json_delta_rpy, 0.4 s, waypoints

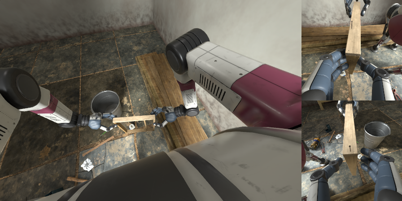R 490 -106 506, 17 79 -59, 98 -22 0, 46, tips 0 -33 145, 23 31 146, 0 31 146, -23 31 146. L 547 146 500, -14 -81 -58, -98 18 -2, 22, tips 0 21 144, 23 -11 146, 0 -18 146, -23 -14 147. Head -17 62. Camera 305 -19 1135, 45 -14 -88, -30 -95 0

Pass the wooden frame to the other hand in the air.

{"right": {"position": {"x": -0.6, "y": 0.1, "z": 0.1}, "grip": 0.25, "thumb": {"thumb_x": 0.0, "thumb_y": 7.6, "thumb_z": 0.0}, "index": {"index_x": 0.0, "index_y": -7.9, "index_z": 0.0}, "middle": {"middle_x": 0.0, "middle_y": -7.9, "middle_z": 0.0}, "ring": {"ring_x": 0.0, "ring_y": -7.9, "ring_z": 0.0}}, "left": {"position": {"x": 0.0, "y": 0.0, "z": 0.9}, "rotation": {"roll": -0.4, "pitch": 0.1, "yaw": 0.0}, "grip": 0.05, "thumb": {"thumb_x": 0.0, "thumb_y": -30.0, "thumb_z": -14.0}, "index": {"index_x": 0.0, "index_y": 15.5, "index_z": -7.6}, "middle": {"middle_x": 0.0, "middle_y": 19.0, "middle_z": -7.0}, "ring": {"ring_x": 0.0, "ring_y": 24.0, "ring_z": -12.0}}, "head": {"pan": -0.2, "tilt": 0.0}}
